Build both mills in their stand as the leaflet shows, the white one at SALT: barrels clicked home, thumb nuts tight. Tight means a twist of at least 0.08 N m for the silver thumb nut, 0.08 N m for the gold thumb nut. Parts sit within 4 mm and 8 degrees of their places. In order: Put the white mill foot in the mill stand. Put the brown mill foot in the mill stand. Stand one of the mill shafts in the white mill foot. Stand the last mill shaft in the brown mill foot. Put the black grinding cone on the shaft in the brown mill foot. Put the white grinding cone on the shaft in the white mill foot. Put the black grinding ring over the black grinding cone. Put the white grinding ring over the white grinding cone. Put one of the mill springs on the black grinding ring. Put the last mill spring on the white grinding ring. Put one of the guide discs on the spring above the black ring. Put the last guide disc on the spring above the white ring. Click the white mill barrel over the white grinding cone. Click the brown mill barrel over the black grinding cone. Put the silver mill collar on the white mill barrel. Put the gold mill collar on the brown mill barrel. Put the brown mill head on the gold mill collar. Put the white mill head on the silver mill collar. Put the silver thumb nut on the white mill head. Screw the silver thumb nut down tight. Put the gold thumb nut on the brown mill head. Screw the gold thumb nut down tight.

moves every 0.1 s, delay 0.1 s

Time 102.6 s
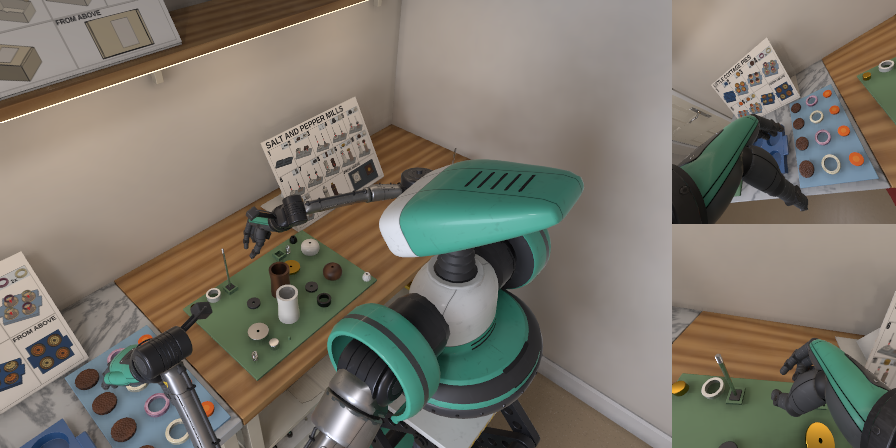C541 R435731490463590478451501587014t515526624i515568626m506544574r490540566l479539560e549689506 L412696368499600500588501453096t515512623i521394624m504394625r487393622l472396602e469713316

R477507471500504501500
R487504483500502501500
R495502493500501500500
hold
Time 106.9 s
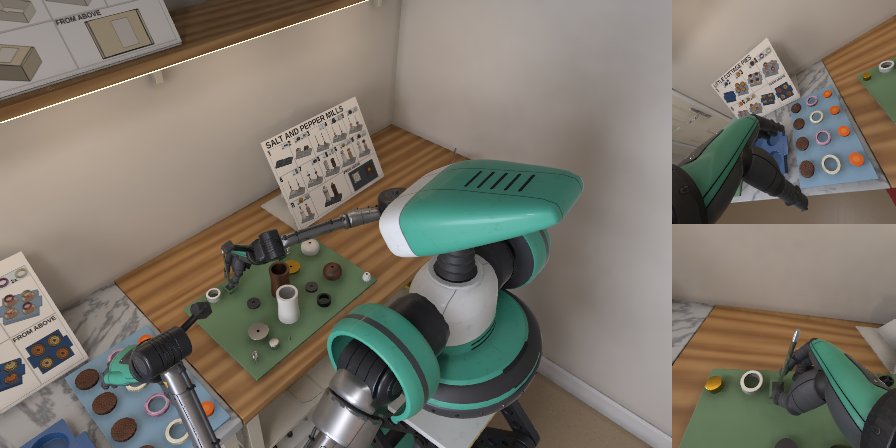C541 R423742477460590480455500589010t515529624i515564626m506544574r490540566l479539560e535695492 L412696368499600500588501453096t515512623i521394624m504394625r487393622l472396602e469713316

Rt500503500i500494500
Rt500503501i501494500
Rt500503501i501494500
Rt500504500i501494500
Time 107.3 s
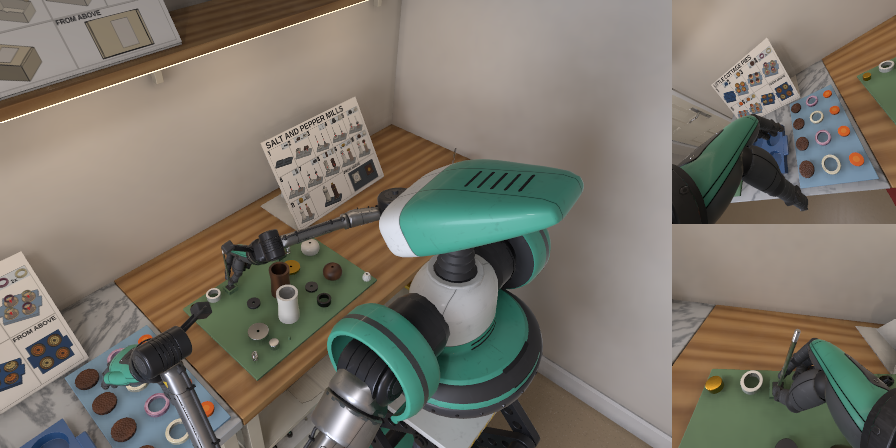C541 R423742477460590480455500589003t515533624i516558626m506544574r490540566l479539560e535695492 L412696368499600500588501453096t515512623i521394624m504394625r487393622l472396602e469713316

Rt500506499i501495499
Rt500506499
Rt500504499i500495499
Rt501506498i501492497m500500497r500500497l500501498
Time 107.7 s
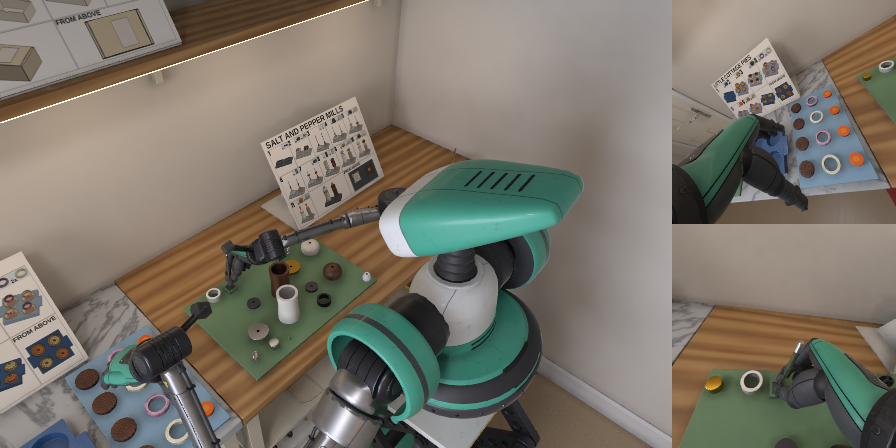C541 R423742477460590480455500589000t515536625i517553626m506544574r490540566l479539560e535695492 L412696368499600500588501453096t515512623i521394624m504394625r487393622l472396602e469713316

Ri501491497l501500497
Rt501507498m500500497r500500497l501500497
Rm500500497r500500497l501500497
Rt500502499i500499500m500500497r500500497
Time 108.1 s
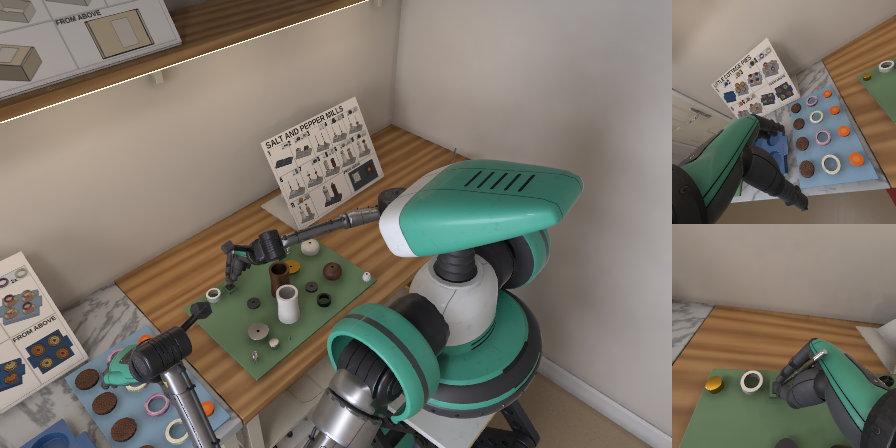C541 R423742477460590480455500589000t515539624i517548624m506544571r490540563l479539557e535695492 L412696368499600500588501453096t515512623i521394624m504394625r487393622l472396602e469713316

Rm500500497r500501498
Rl500501499
Rt500503500i501498500
Ri500498499
Rt499504500i500497499m500500501
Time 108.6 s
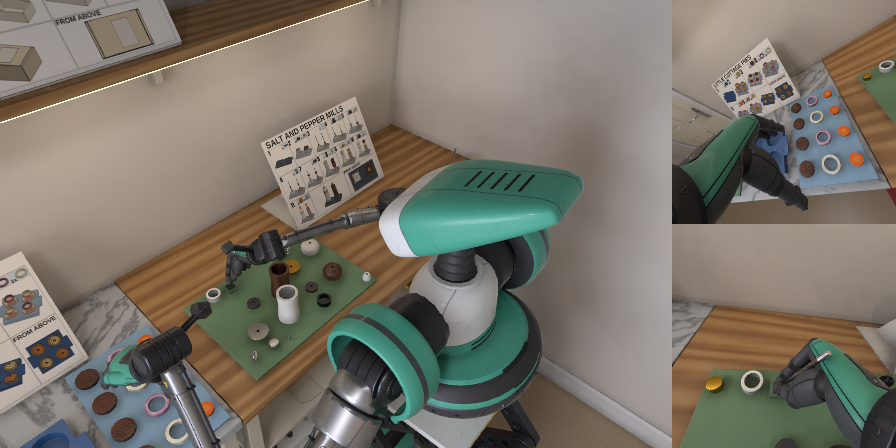C541 R423742476460590480455500589000t516539623i517547624m506544567r490541560l479540555e535695492 L412696368499600500588501453096t515512623i521394624m504394625r487393622l472396602e469713316

R501499501t500505499i500497499
hold
Rt500505498
hold
Rt499505499i500497499
R501499501t500507498i501495498m500500499r499501499
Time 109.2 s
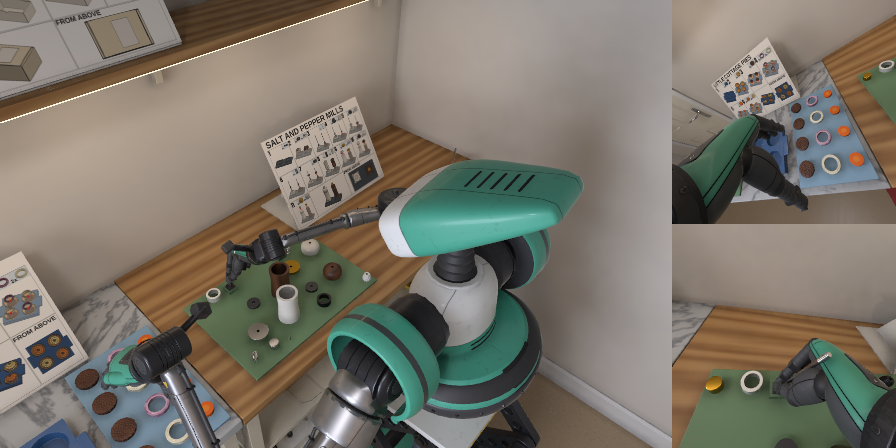C541 R423742477460590480455500589000t516540624i517546624m506544568r490541560l479540554e535695492 L412696368499600500588501453096t515512623i521394624m504394625r487393622l472396602e469713316

R501497501t500508498i501495498
R501493501i501495498m500500498l500500499
R501488500m500500498r500501498l500501498e499491502
R501484500m500500498
R500480500
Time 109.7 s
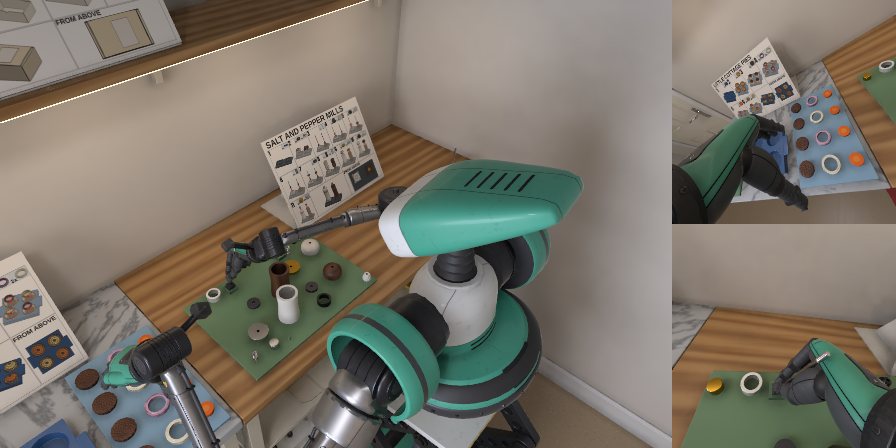C541 R424740477460590480455500589000t515539625i518546624m506544567r490542559l479540554e535694493 L412696368499600500588501453096t515512623i521394624m504394625r487393622l472396602e469713316

R500479499t501502499i499503501m500500501r500499501l500499501
R500485499m500500504r500499504l500499504
Rt502504499i499500500m500500506r500499505l501498505
Rt502507499i501496499m500500503r500500503l501499503
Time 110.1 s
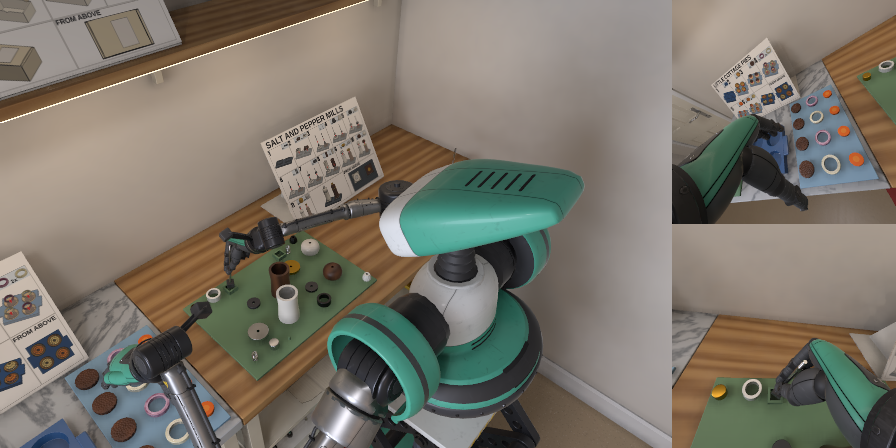C541 R424732477460590480455500589000t514539625i517550625m506544567r490541560l478540554e535691493 L412696368499600500588501453096t515512623i521394624m504394625r487393622l472396602e469713316

Rl501500500
Rm500500498r500500499l500501498
Rt501505498i500497499m500500499l500500499
hold
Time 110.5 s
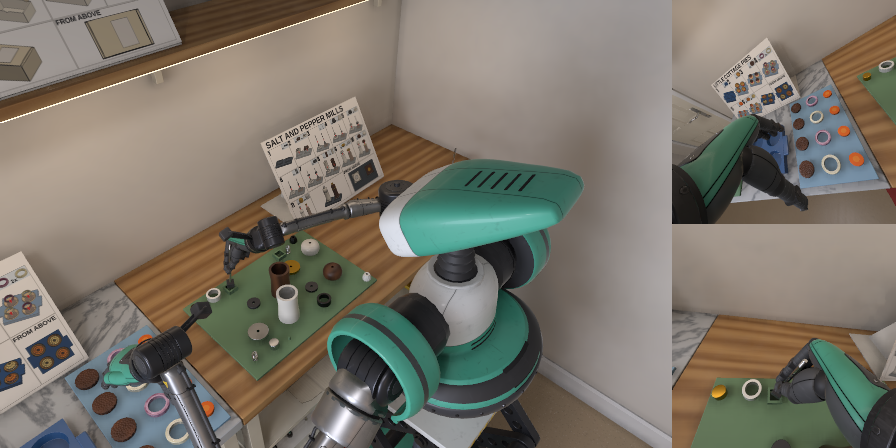C541 R424732477460590480455500589000t514540625i517550625m506544569r490541562l479540556e535690493 L412696368499600500588501453096t515512623i521394624m504394625r487393622l472396602e469713316

R499500499i500496499m500500501
Rt502506498i501495498
Rm500500499
Rt502503499i500499500m500499500
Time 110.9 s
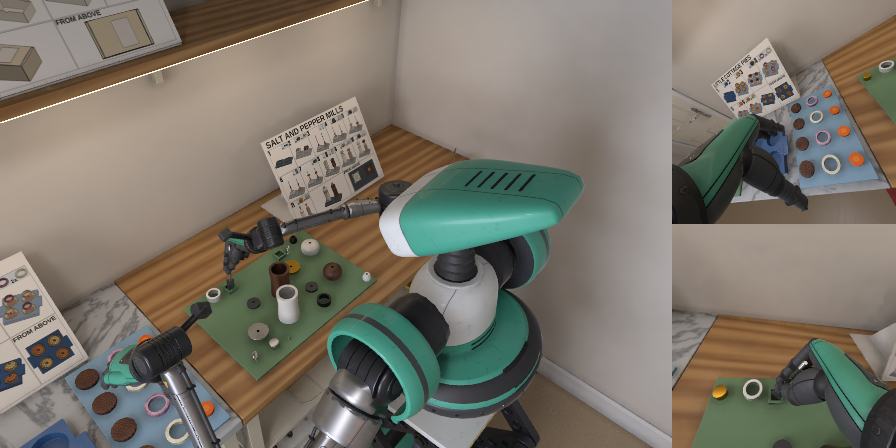C541 R423732477460590480455500589000t514539625i517549625m506544570r490541562l479539556e534691493 L412696368499600500588501453096t515512623i521394624m504394625r487393622l472396602e469713316

Ri500501500m500500502r500500502l500500501
Rm500500503l500500502
Rm500500503r500500502
Rt501505499r500500502
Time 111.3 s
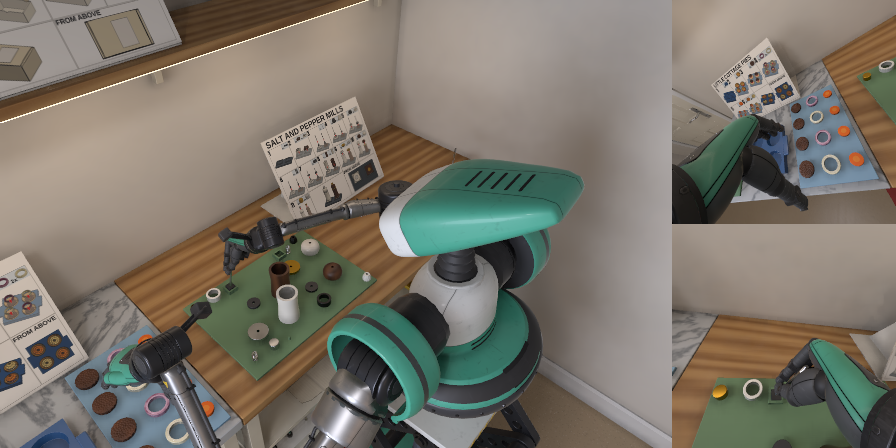C541 R423732477460590480455500589000t514538625i517549625m506544572r490541563l478539557e534691493 L412696368499600500588501453096t515512623i521394624m504394625r487393622l472396602e469713316

Rl501500501
hold
Rt501504499
Rm500500501
Rl500500501
hold
Rt501503499i499502500r500499501
Rt501502499i499504501
Rt501500499i499507501
Ri499508501
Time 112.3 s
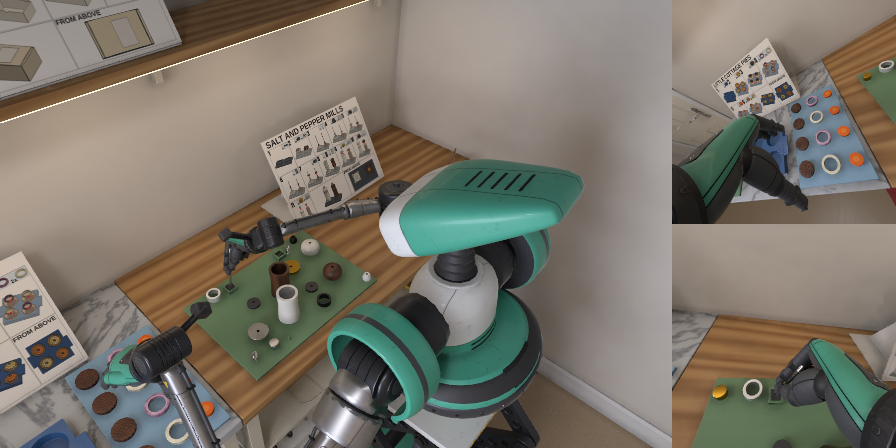C541 R423732477460590480455500589000t514537625i517549625m506543574r490540566l479539559e534691493 L412696368499600500588501453096t515512623i521394624m504394625r487393622l472396602e469713316

Ri499507501
Rt501500500i499506500
Ri500505500
Ri500504500
Ri499504500
Ri499504500
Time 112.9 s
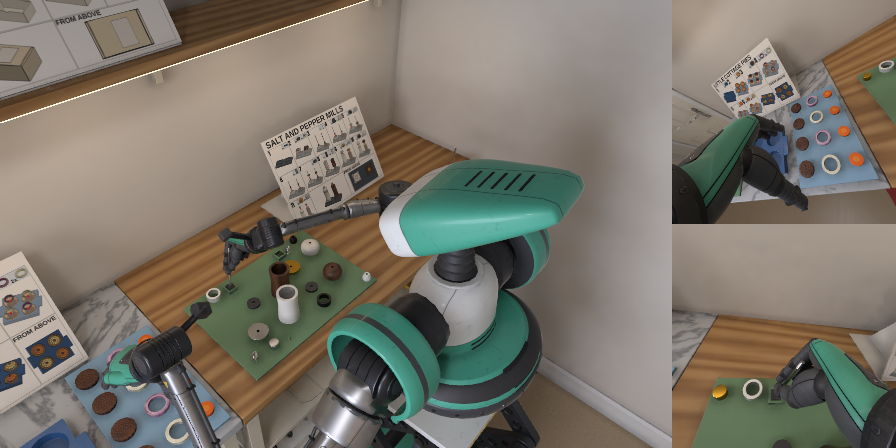C541 R423732477460590480455500589000t515537624i517552626m506543574r490540566l479539559e534691493 L412696368499600500588501453096t515512623i521394624m504394625r487393622l472396602e469713316

Ri499505500
Ri499505500
Ri499505500
Ri499505500
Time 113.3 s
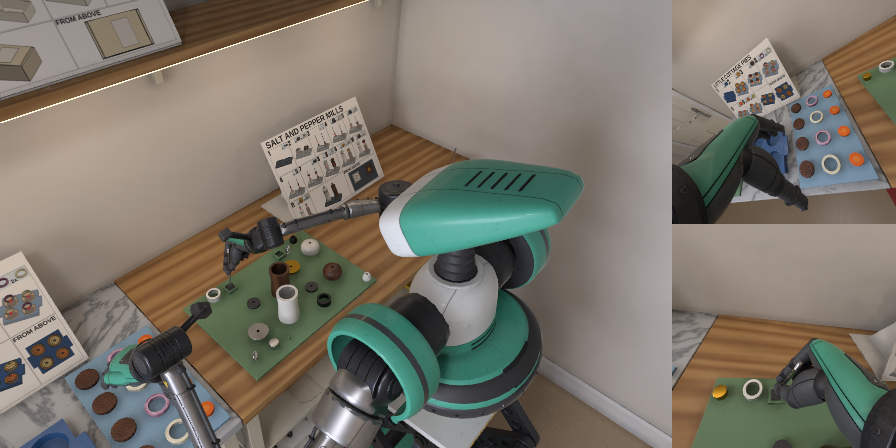C541 R423732477460590480455500589000t515537624i516552626m506543574r490540566l479539559e534691493 L412696368499600500588501453096t515512623i521394624m504394625r487393622l472396602e469713316

Ri499505500
Ri499504500
Ri499504500
Ri499504500
Ri499505500
Ri499505500
Ri499505500
Ri499504500
Ri499504500
Ri499504500
Ri499505500
Ri499505500
Ri499505500
Ri499504500
Ri499504500
Ri499504500
Ri499505500
Ri499505500
Ri499505500
Ri499505500
Ri499504500
Ri499504500
Ri499504500
Ri499505500
Ri499505500
Ri499505500
Ri499504500
Ri499504500
Ri499504500
Ri499505500
Ri499505500
Ri499505500
Ri499504500
Ri499504500
Ri499504500
Ri499505500
Ri499505500
Ri499505500
Ri499505500
Ri499504500
Ri499504500
Ri499504500
Ri499505500
Ri499505500
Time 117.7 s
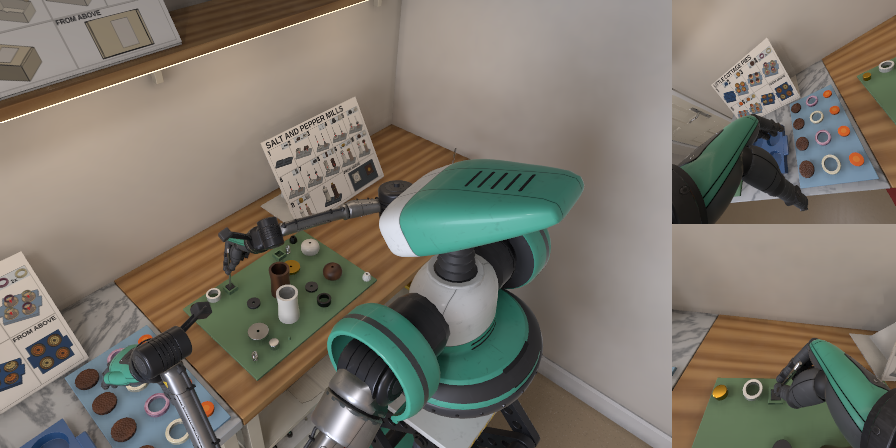C541 R423732477460590480455500589000t515537624i516552626m506543574r490540566l479539559e534691493 L412696368499600500588501453096t515512623i521394624m504394625r487393622l472396602e469713316

Ri499505500
Ri499504500
Ri499504500
Ri499504500
Ri499505500
Ri499505500
Ri499505500
Ri499504500
Ri499504500
Ri499504500
Ri499505500
Ri499505500
Ri499505500
Ri499505500
Ri499504500
Ri499504500
Ri499504500
Ri499505500
Ri499505500
Ri499505500
Ri499504500
Ri499504500
Ri499504500
Ri499505500
Ri499505500
Ri499505500
Ri499504500
Ri499504500
Ri499504500
Ri499505500
Ri499505500
Ri499505500
Ri499505500
Ri499504500
Ri499504500
Ri499504500
Ri499505500
Ri499505500
Ri499505500
Ri499504500
Ri499504500
Ri499504500
Ri499505500
Ri499505500
Ri499505500
Ri499504500
Ri499504500
Ri499504500
Ri499505500
Ri499505500
Ri499505500
Ri499505500
Ri499504500
Ri499504500
Ri499504500
Ri499505500
Ri499505500
Ri499505500
Ri499504500
Ri499504500
Ri499504500
Ri499505500
Ri499505500
Ri499505500
Ri499504500
Ri499504500
Ri499504500
Ri499505500
Ri499505500
Ri499505500
Ri499505500
Ri499504500
Ri499504500
Ri499504500
Ri499505500
Ri499505500
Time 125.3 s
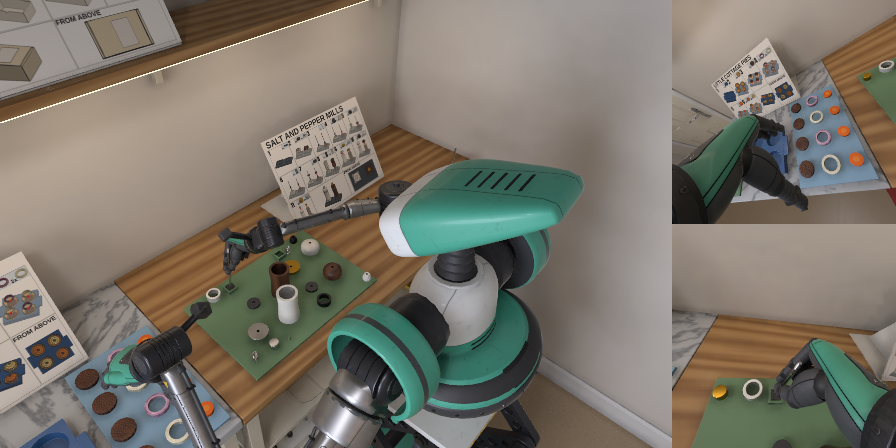C541 R423732477460590480455500589000t515537624i516552626m506543574r490540566l479539559e534691493 L412696368499600500588501453096t515512623i521394624m504394625r487393622l472396602e469713316

Ri499505500
Ri499504500
Ri499504500
Ri499504500
Ri499505500
Ri499505500
Ri499505500
Ri499504500
Ri499504500
Ri499504500
Ri499505500
Ri499505500
Ri499505500
Ri499505500
Ri499504500
Ri499504500
Ri499504500
Ri499505500
Ri499505500
Ri499505500
Ri499504500
Ri499504500
Ri499504500
Ri499505500
Ri499505500
Ri499505500
Ri499504500
Ri499504500
Ri499504500
Ri499505500
Ri499505500
Ri499505500
Ri499505500
Ri499504500
Ri499504500
Ri499504500
Ri499505500
Ri499505500
Ri499505500
Ri499504500
Ri499504500
Ri499504500
Ri499505500
Ri499505500
Ri499505500
Ri499504500
Ri499504500
Ri499504500
Ri499505500
Ri499505500
Ri499505500
Ri499505500
Ri499504500
Rt500502500i500503500
Rt500496500i499508500
Rt500490500i499512499
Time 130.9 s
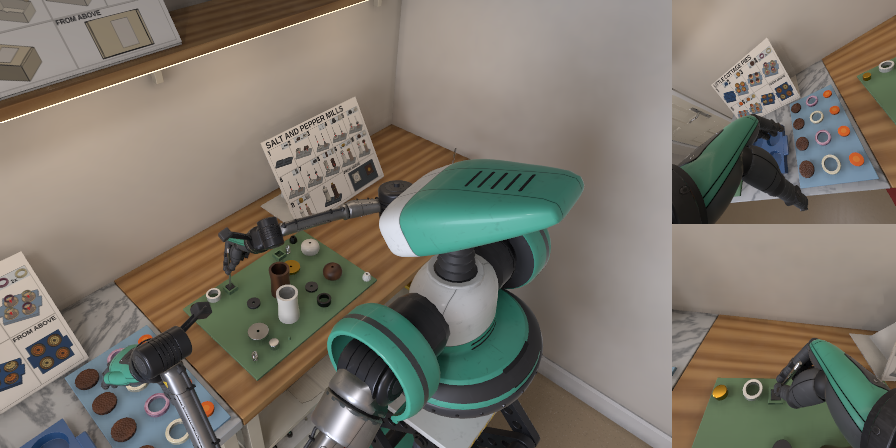C541 R423732477460590480455500589000t515537624i517552626m506543574r490540566l479539559e534691493 L412696368499600500588501453096t515512623i521394624m504394625r487393622l472396602e469713316

Ri499513499
Ri499509500
hold
hold
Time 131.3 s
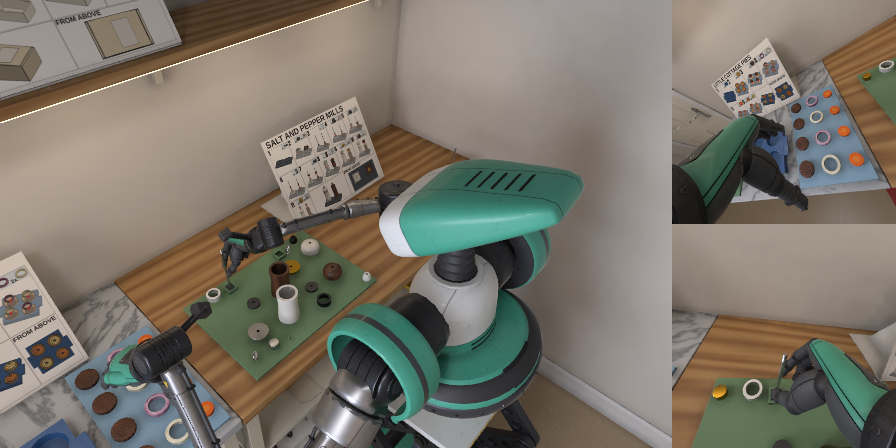C541 R423732477460590480455500589011t515528624i515565625m506543574r490540566l479539559e534691493 L412696368499600500588501453096t515512623i521394624m504394625r487393622l472396602e469713316

hold
hold
R501503500
R501508500
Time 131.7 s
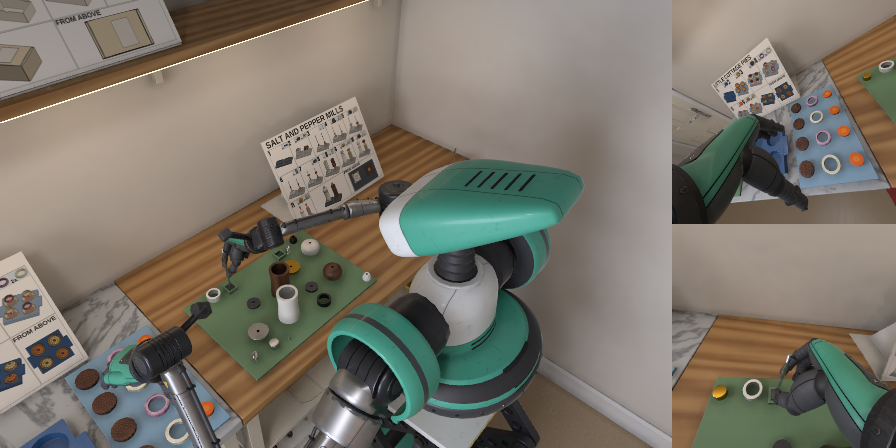C541 R423732477460590480455500589012t515528624i515566626m506543574r490540566l479539559e534691493 L412696368499600500588501453096t515512623i521394624m504394625r487393622l472396602e469713316

R500514500
R500517500
R500516500
R500513500
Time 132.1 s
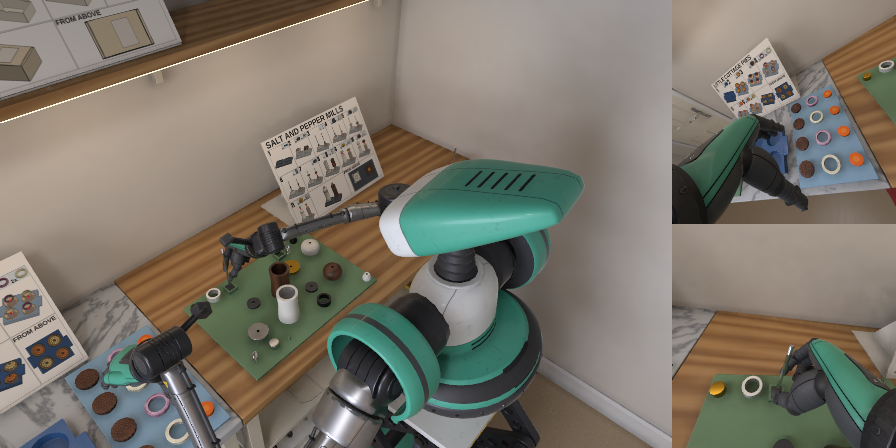C541 R424737477461590480455500589012t515528624i515566626m506543574r490540566l479539559e535693492 L412696368499600500588501453096t515512623i521394624m504394625r487393622l472396602e469713316

R500509500
R501506500
R501503500
hold
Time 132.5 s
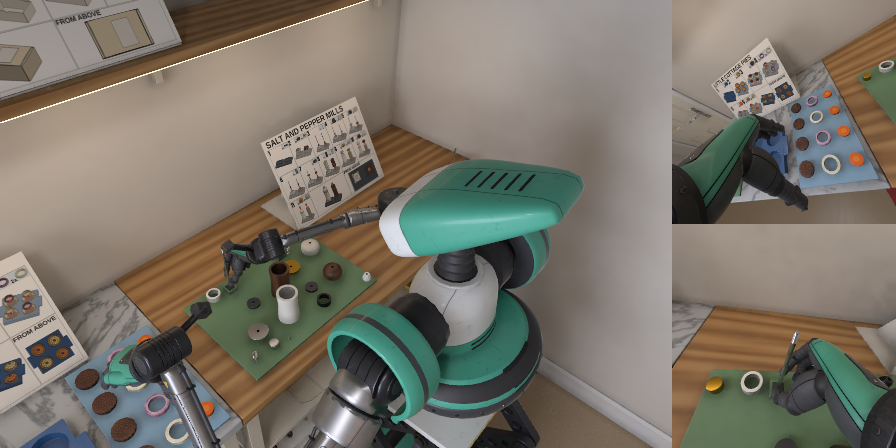C541 R424742477460590480455500589012t515528624i515566626m506543574r490540566l479539559e535695492 L412696368499600500588501453096t515512623i521394624m504394625r487393622l472396602e469713316

hold
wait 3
R499500500
hold
hold
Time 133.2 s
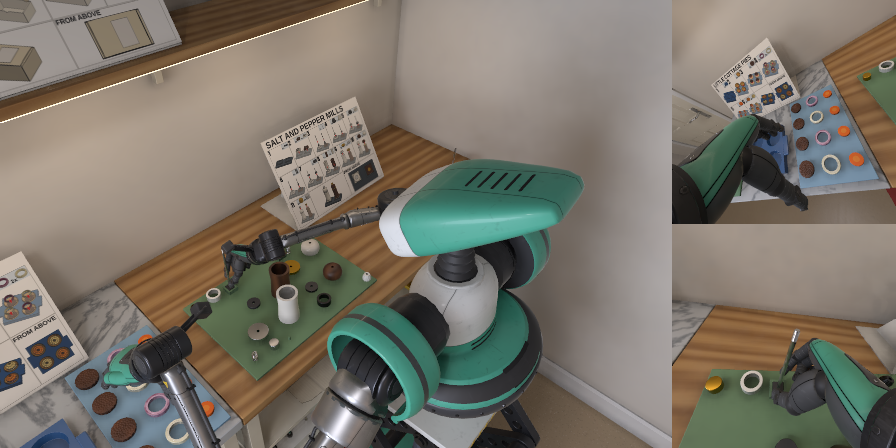C541 R423742477460590480455500589012t515528624i515566626m506543574r490540566l479539559e535695492 L412696368499600500588501453096t515512623i521394624m504394625r487393622l472396602e469713316

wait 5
Rt500506500i500494500
hold
Ri500494500
Rt500504500i501494500
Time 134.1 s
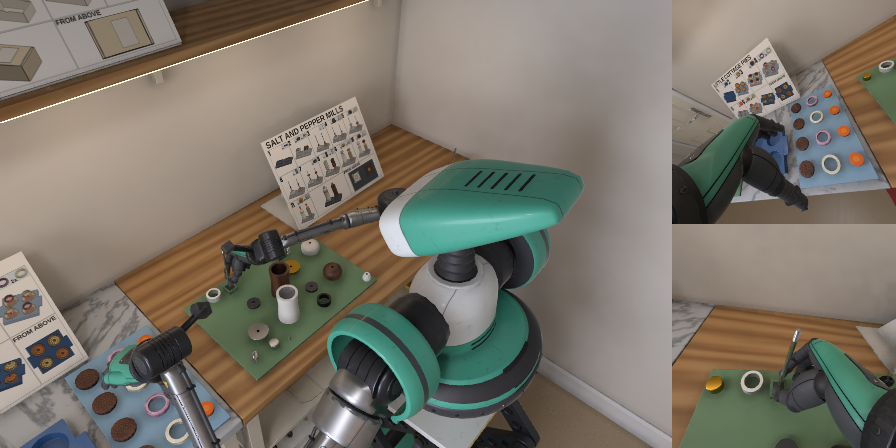C541 R423742477460590480455500589005t515532624i515561626m506543574r490540566l479539559e535695492 L412696368499600500588501453096t515512623i521394624m504394625r487393622l472396602e469713316

Rt500504500
Rt500502500i500497499
Rt501506498i501493497m500500498r500501498l500500498
Rt500501500i500500499m500500501r500501500l500499500
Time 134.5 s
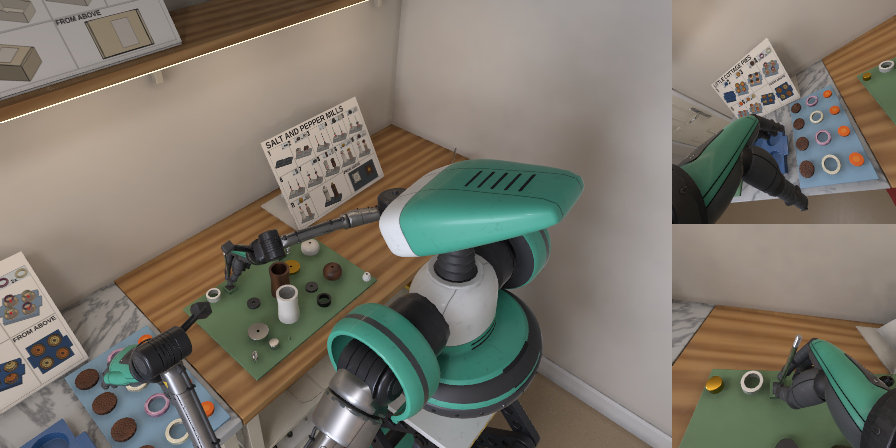C541 R423742477460590480455500589000t515536624i516556625m506543574r490540566l479539559e535695492 L412696368499600500588501453096t515512623i521394624m504394625r487393622l472396602e469713316

Rm500500501
Rt500504499i500497499m500500499r500500499l501500500
Rt501506498i501494499m500500497r500500497l501501497
Rm500500497
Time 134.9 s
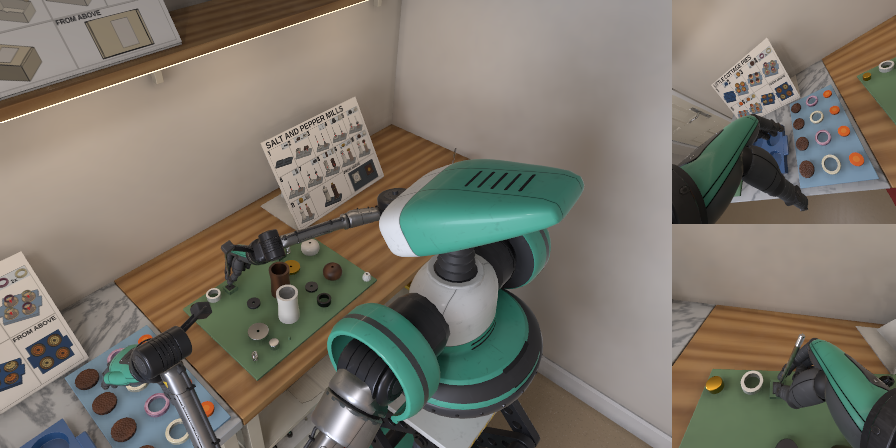C541 R423742477460590480455500589000t515537624i516556625m506544574r490541566l479539559e535695492 L412696368499600500588501453096t515512623i521394624m504394625r487393622l472396602e469713316

Rm500500497r500500497
Rt501506498i501494498m500500497r500500497l500500498
Rt500505498i500495498m500500497l500500498
Rt500504499m500500497r500500497l500500498
Ri500497499m500500497r500501498l500501499
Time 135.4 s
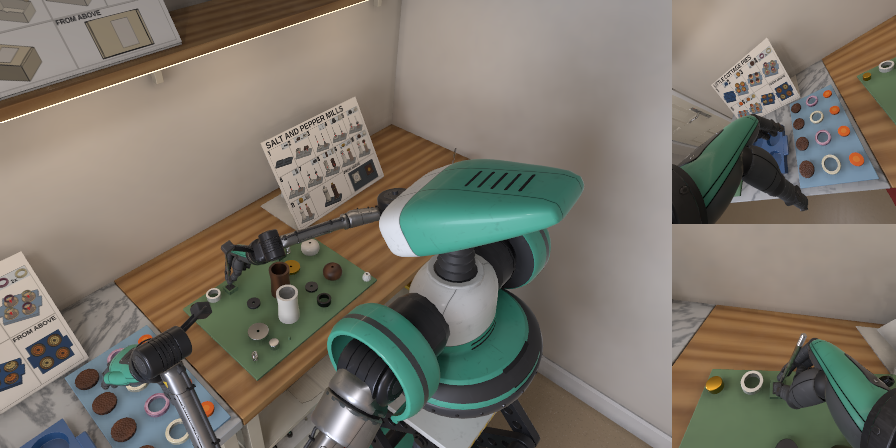C541 R423742477460590480455500589000t515538624i516554625m506544569r490541561l479539555e535695492 L412696368499600500588501453096t515512623i521394624m504394625r487393622l472396602e469713316

Rt500502500i500499500m500500499r500501500
Rt500501500i500501500m500500502r500500501l500500501
Rt500499500m500500502
Rt500498500i500501500
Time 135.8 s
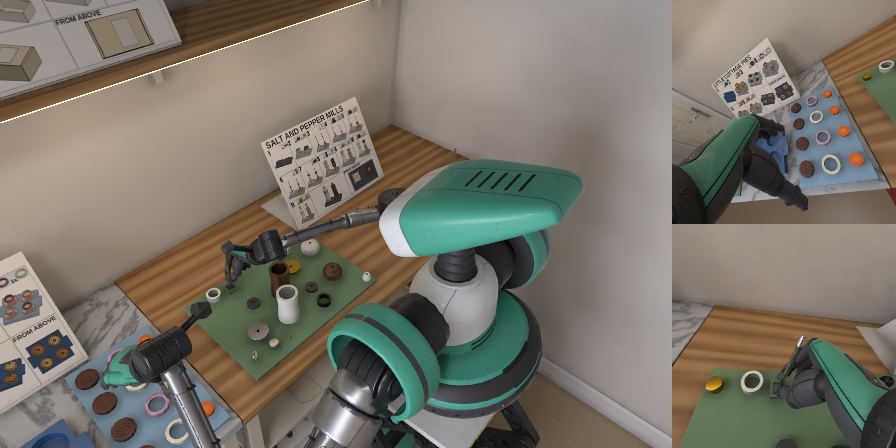C541 R423742477460590480455500589000t515537624i516555625m506544567r490541560l479540554e535695492 L412696368499600500588501453096t515512623i521394624m504394625r487393622l472396602e469713316

Ri500502500
Rt500497500i499503500
Rt500496500i499506500m500500502r500500502l500500502
Rr500499504l501499502
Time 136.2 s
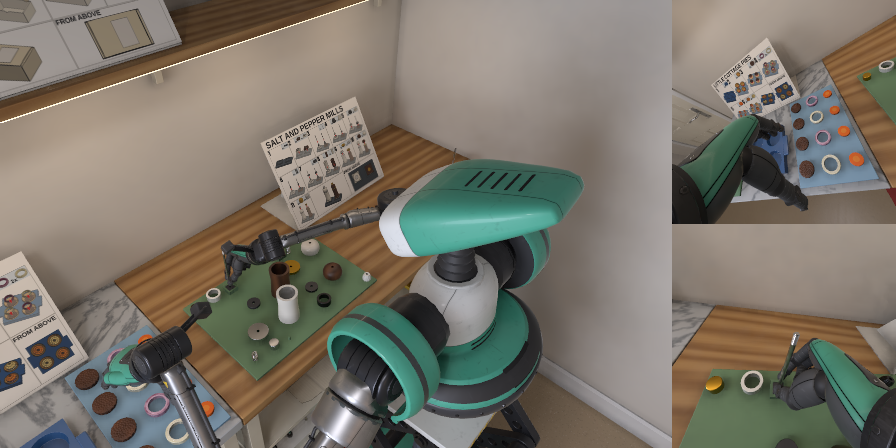C541 R423742477460590480455500589000t514535624i516557625m506544569r491541560l478540555e535695492 L412696368499600500588501453096t515512623i521394624m504394625r487393622l472396602e469713316

Rt500497500i499504500m500500502r500499504l501499503
Ri500503500m500500502
Rt501499500m500500502r499500502l500500502
R501499501m500500502
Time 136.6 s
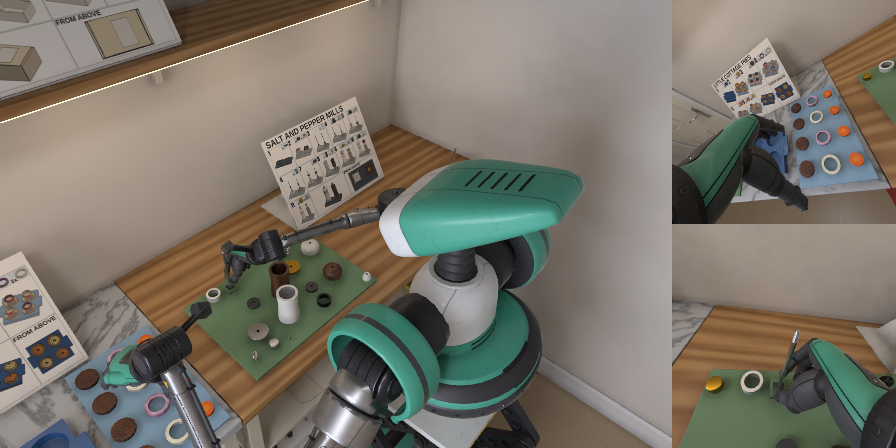C541 R423742477460590480455500589007t514531624i516562625m506544572r491540565l479539558e535695492 L412696368499600500588501453096t515512623i521394624m504394625r487393622l472396602e469713316

Rm500500502
Rl500500501
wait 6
Rt500504500i500497500
hold
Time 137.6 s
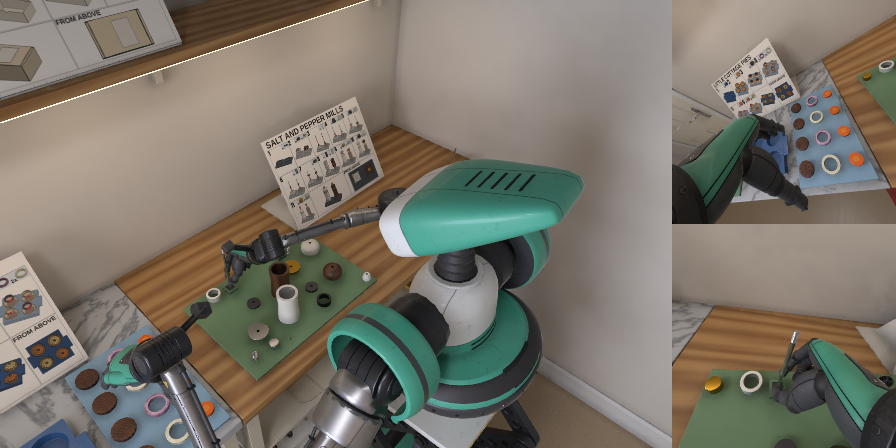C541 R424742477460590480455500589008t515531624i516563625m506544574r490540566l479539560e535695492 L412696368499600500588501453096t515512623i521394624m504394625r487393622l472396602e469713316

Rt500504500i500497500
Rt500504500i500497500
Ri500497500
Rt499504500i500496500
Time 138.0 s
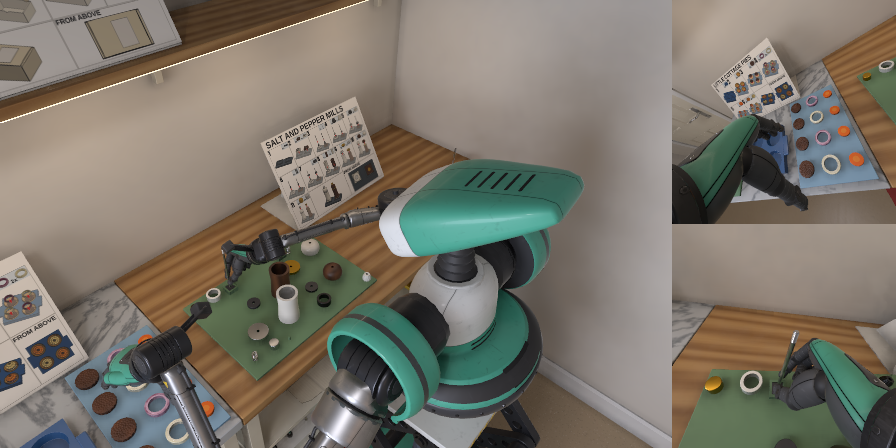C541 R424742477460590480455500589001t515536624i516560625m506544574r490540566l479539560e535695492 L412696368499600500588501453096t515512623i521394624m504394625r487393622l472396602e469713316

Rt499504500i500496500
Rt500504500i501496500
Rt500501499i500499499
Rt501505498i501495498m500500498r500501498l500501498
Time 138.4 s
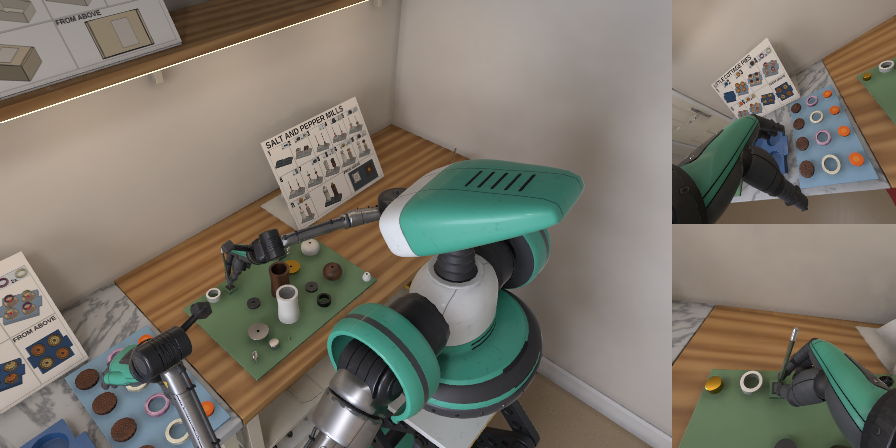C541 R424742477460590480455500589000t515538625i516557626m506544574r490540566l479539560e535695492 L412696368499600500588501453096t515512623i521394624m504394625r487393622l472396602e469713316

Rt501507497i501494497m500500497r500500497l501500497
Ri501494498m500500497l501500497
Rt501506498m500500497r500500497l501501497
Rm500500497r500500497l501500498
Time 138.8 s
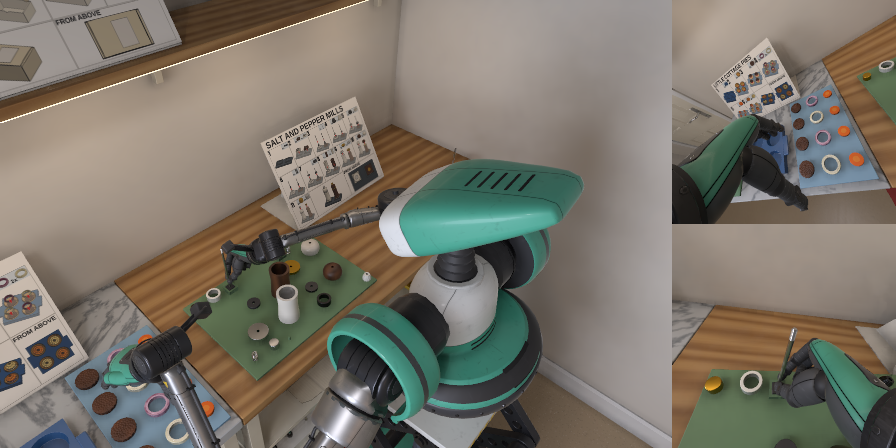C541 R423742477460590480455500589000t515539624i516556625m507544571r490540563l479539557e535695492 L412696368499600500588501453096t515512623i521394624m504394625r487393622l472396602e469713316

Rm500500497l500500498
Rm500500497r500501497l500500498
hold
Rm500500497r500501498l500501498
hold
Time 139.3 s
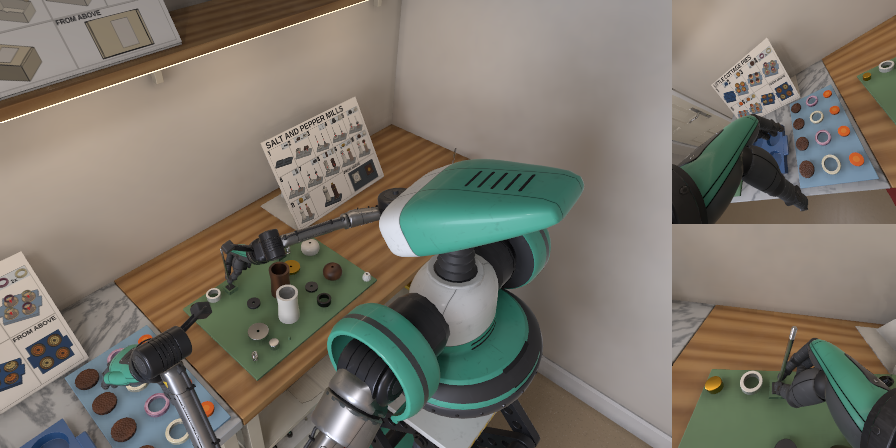C541 R424742477460590480455500589000t515540624i516556625m507544566r490541559l478540553e535695492 L412696368499600500588501453096t515512623i521394624m504394625r487393622l472396602e469713316

R501499500m500500498r500501499l500501499
R501497500
R500495500e499494501
R500494500
R500496500
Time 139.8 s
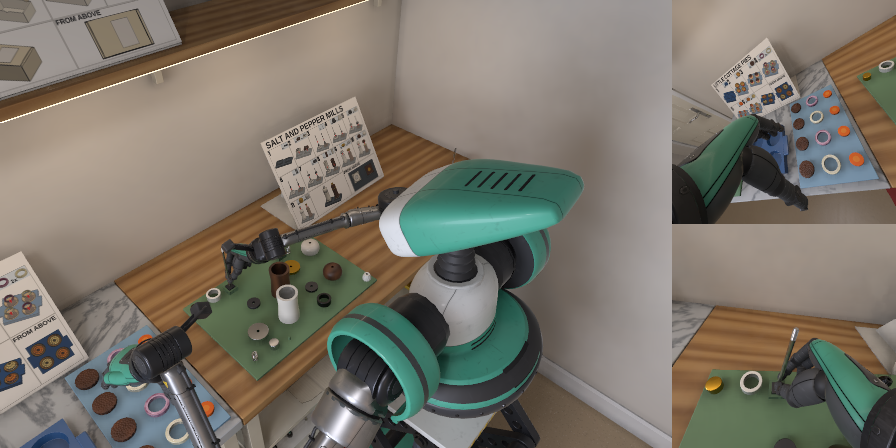C541 R424741477460590480455500590000t515540624i516556625m507544565r490542558l478541552e535695492 L412696368499600500588501453096t515512623i521394624m504394625r487393622l472396602e469713316

hold
R500499500
hold
hold
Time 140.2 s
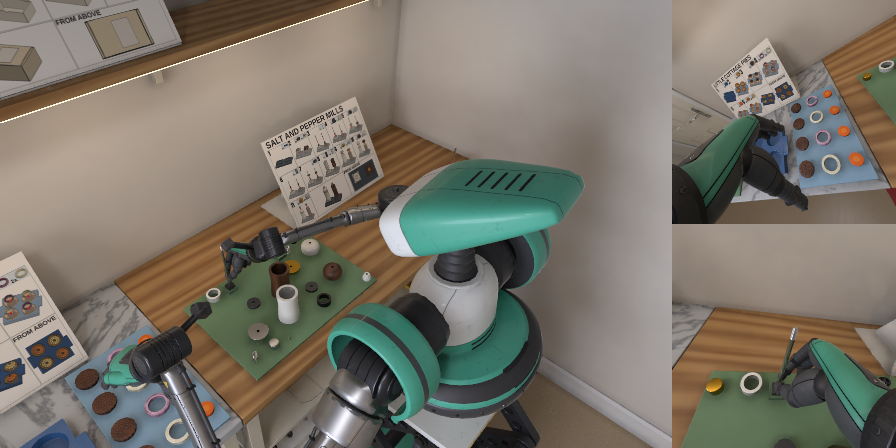C541 R424740477460590480455500590000t515540624i516556625m507544565r490542558l478541552e535694492 L412696368499600500588501453096t515512623i521394624m504394625r487393622l472396602e469713316

hold
R500492500
R500484500
R501480500
R501481500
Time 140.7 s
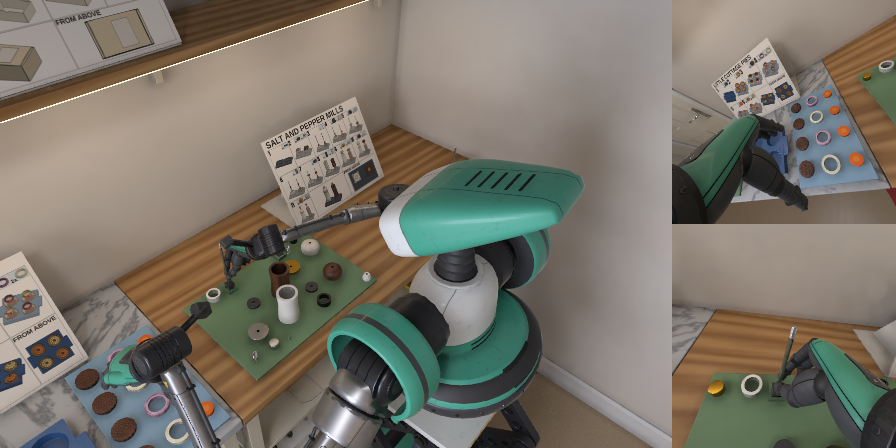C541 R423737477460590480455500589000t515540624i516556625m507544565r490542558l478541552e535693493 L412696368499600500588501453096t515512623i521394624m504394625r487393622l472396602e469713316

R500488500
hold
hold
R509497508500503500500
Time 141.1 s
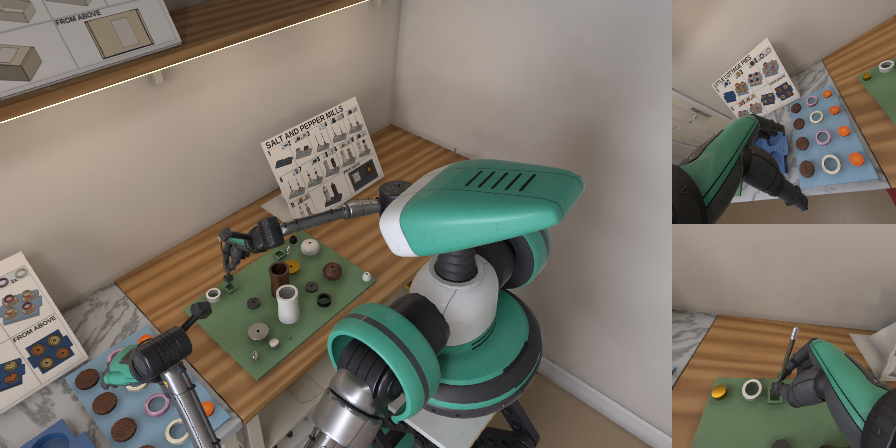C541 R424732477460590480455500589000t515540624i516556625m507544565r490542558l478541552e535691493 L412696368499600500588501453096t515512623i521394624m504394625r487393622l472396602e469713316

R519493517500507500500
R529489527500511500500e521495521
R536487533501513500500e526492524
R540487537501514500500e529494524
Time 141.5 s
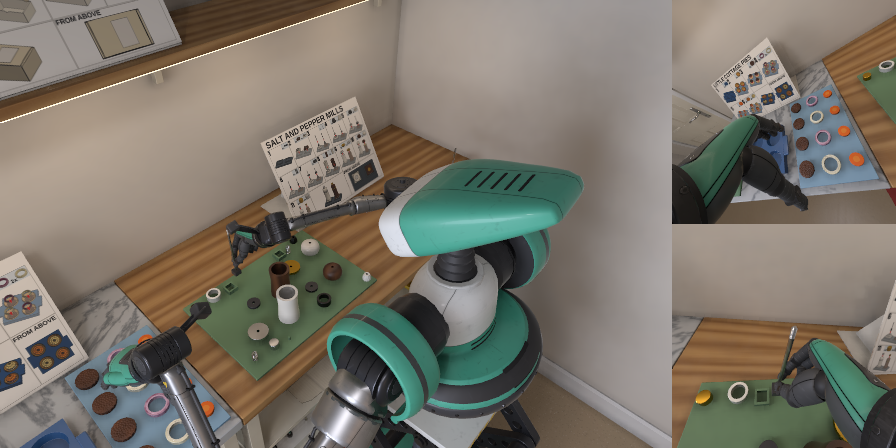C541 R430730483459590484464500593000t515540624i516556625m507544565r490542558l478541552e540690498 L412696368499600500588501453096t515512623i521394624m504394625r487393622l472396602e469713316

R541487538500515500500e529495521
R541486538500515499500e530495519
R540486538500515499500e530494517
R540486537500515499500e530494515
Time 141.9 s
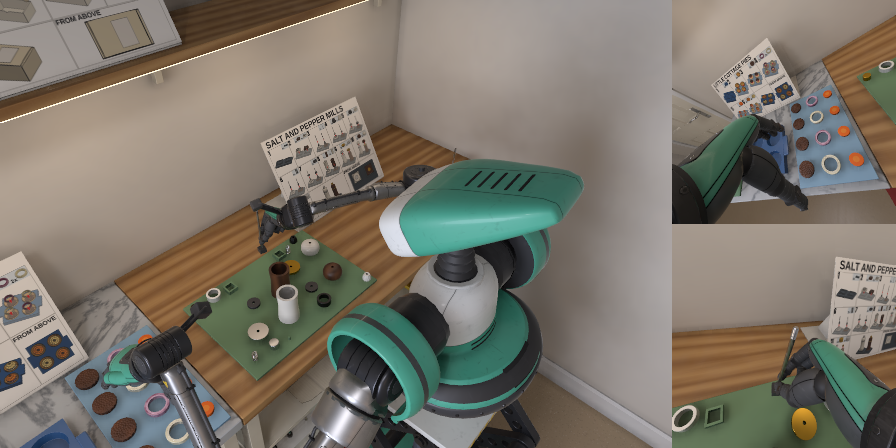C541 R447724499456590494484499599000t515540624i516556625m507544565r490542558l478541552e552688508 L412696368499600500588501453096t515512623i521394624m504394625r487393622l472396602e469713316

R541486537500515500500e531494514
R541486538500515500500e530494512
R540487538500515499500e530494510
R540486538500515499500e529494508
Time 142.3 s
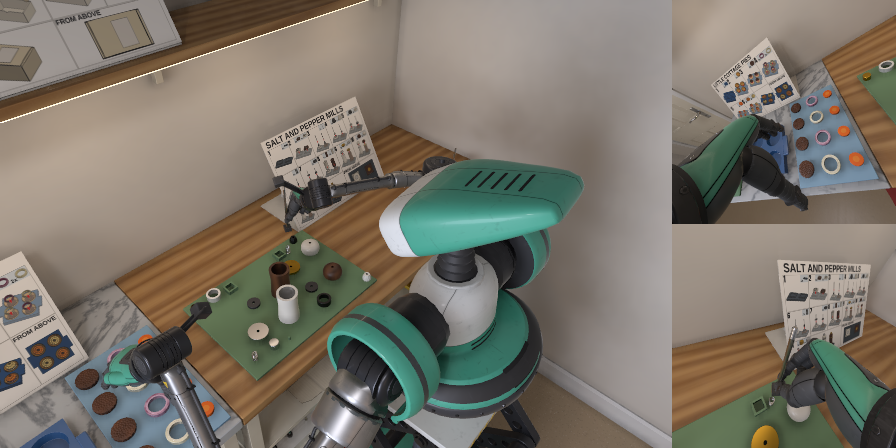C541 R464719515455589503505499600000t515540624i516556625m507544565r490542558l478541552e565685514 L412696368499600500588501453096t515512623i521394624m504394625r487393622l472396602e469713316

R541487537500514499500e529494507
R541488537500514499500e530494506
R541488537501514500500e530494504
R542489536501513500500e531494503
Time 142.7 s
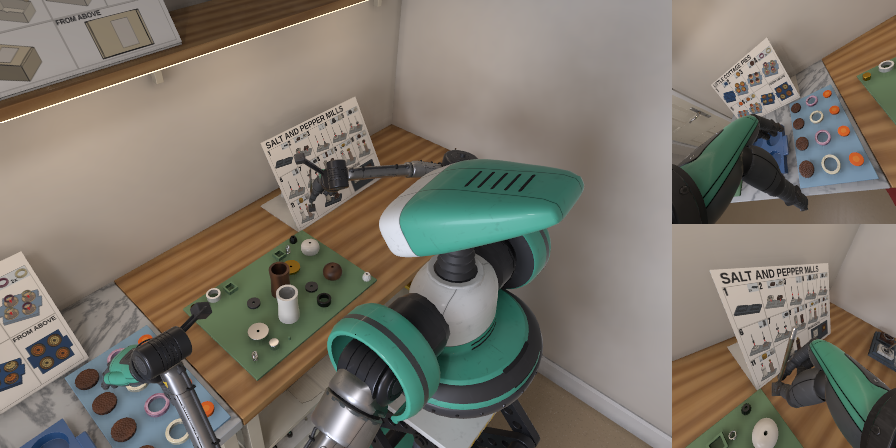C541 R481713531458590512526499597000t515540624i516556625m507544565r490542558l478541552e578683517 L412696368499600500588501453096t515512623i521394624m504394625r487393622l472396602e469713316

R543490535500513499500
R544491534500512499500
R544492534500512500500
R545494533500511500500
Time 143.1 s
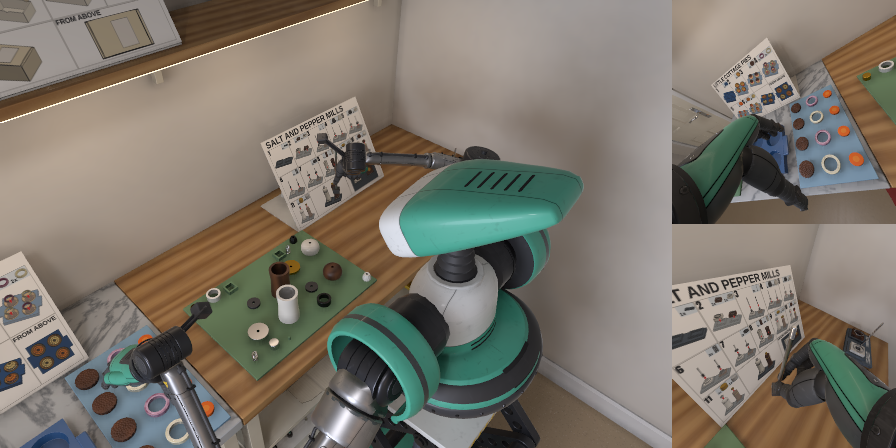C541 R499709547461590520543498590000t515540624i516556625m507544565r490542558l478541552e591681517 L412696368499600500588501453096t515512623i521394624m504394625r487393622l472396602e469713316

R545494533500510499500e532494495
R546495532501510499500
R546496532501509500500
R547499531500509500500
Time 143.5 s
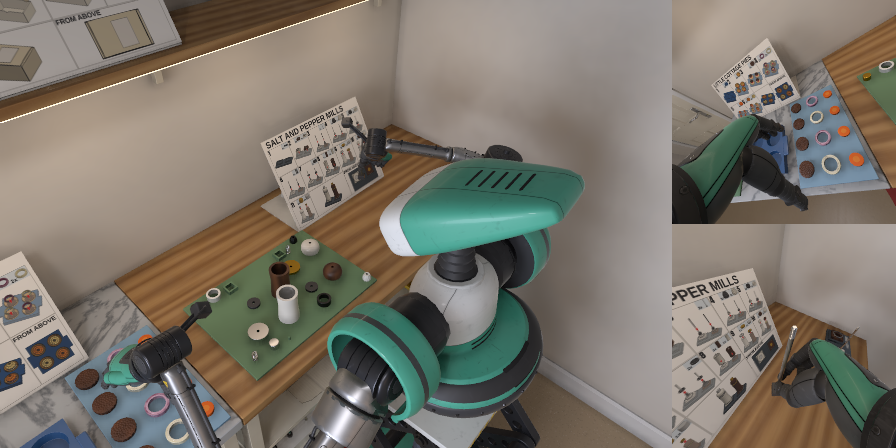C541 R518706561464590526556498583000t515540624i516556625m507544565r490542558l478541552e604679515 L412696368499600500588501453096t515512623i521394624m504394625r487393622l472396602e470712316

R548498530500508500500
R548499529500507499500
R548500529501507499500
R549501528501507500500
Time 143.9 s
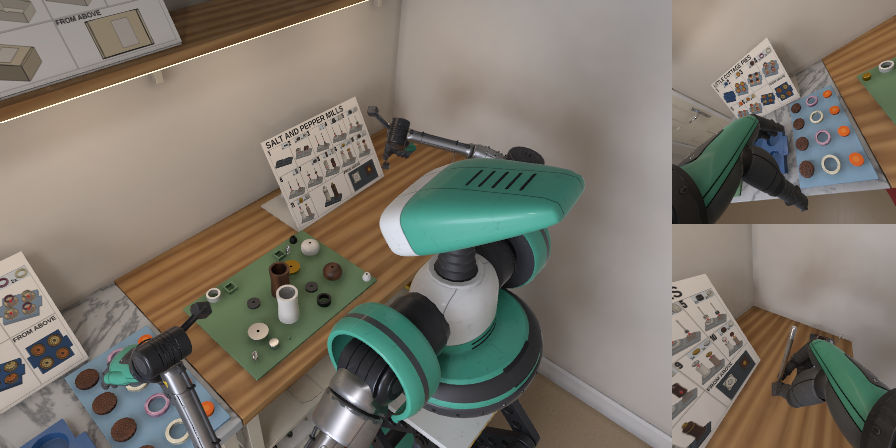C541 R538706574468590530565498576000t515540624i516556625m507544565r490542558l478541552e616678512 L412696368499600500588501453096t515512623i521394624m504394625r487393622l472396602e470713316

R549502527501506500500
R550502527500506500500
R549503527500505500500
R549502527500505500500
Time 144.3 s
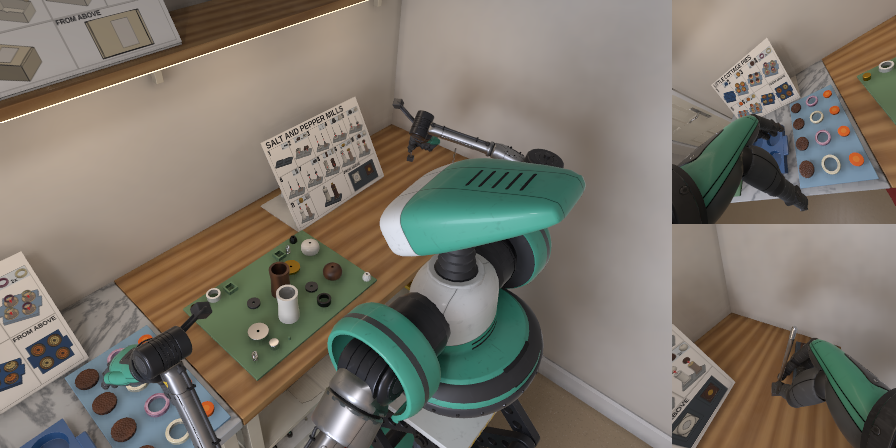C541 R559707586471590533572498569000t515540624i516556625m507544565r490542558l478541552e626677507 L412696368499600500588501453096t515512623i521394624m504394625r487393622l472396602e470713316

R550503527501505499500
R550503526501506499500
R549503526500506500500
R549503527500505500500
